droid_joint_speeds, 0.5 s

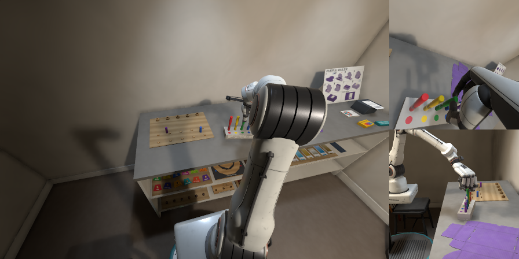R joints 29 17 102 -34 29 23, 625 -349 950, -2 -10 -99, 76 -64 5, 2, tips 24 48 154, 26 81 157, 9 62 94, -14 58 84, -30 58 76. Torso joints 448. Base. Camera 21 135 1519, 70 -17 -69, -24 -97 0

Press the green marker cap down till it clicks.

[0.00, 0.02, 0.02, -0.03, -0.04, 0.06, 0.97, -0.002, -0.012, 0.004, -0.002, 0.014, 0.005, 0.000, 0.000, 0.004, 0.000, -0.001, 0.004, -0.001, 0.000, 0.003, 0.000, 0.000, 0.000, 0.000]
